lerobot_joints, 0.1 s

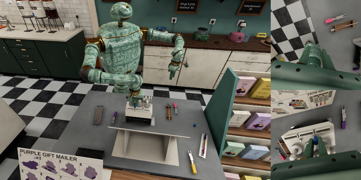R joints 86 38 -88 87 -128 104 61, 518 -208 192, -2 2 -100, -71 -71 0, 15. L joints 91 41 -88 97 122 -109 -75, 491 199 237, 0 -1 -100, 25 -97 0, 34. Torso joints 385. Base. Camera 1006 -582 858, -60 46 -66, 61 80 1
{"right_j1.pos": 85.6, "right_j2.pos": 37.9, "right_j3.pos": -87.6, "right_j4.pos": 86.7, "right_j5.pos": -128.0, "right_j6.pos": 103.8, "right_j7.pos": 61.2, "right_grip.pos": 13, "left_j1.pos": 91.3, "left_j2.pos": 40.6, "left_j3.pos": -88.5, "left_j4.pos": 96.5, "left_j5.pos": 122.4, "left_j6.pos": -108.6, "left_j7.pos": -74.5, "left_grip.pos": 31, "t1.pos": 384.9, "forward.pos": 0.0, "left.pos": 0.0, "turn_left.pos": 0.0}

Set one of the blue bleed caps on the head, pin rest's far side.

{"right_j1.pos": 84.2, "right_j2.pos": 37.8, "right_j3.pos": -87.7, "right_j4.pos": 86.4, "right_j5.pos": -128.4, "right_j6.pos": 102.5, "right_j7.pos": 61.6, "right_grip.pos": 7, "left_j1.pos": 91.3, "left_j2.pos": 40.5, "left_j3.pos": -88.5, "left_j4.pos": 96.5, "left_j5.pos": 122.4, "left_j6.pos": -108.6, "left_j7.pos": -74.5, "left_grip.pos": 31, "t1.pos": 384.9, "forward.pos": 0.1, "left.pos": -0.1, "turn_left.pos": 0.0}
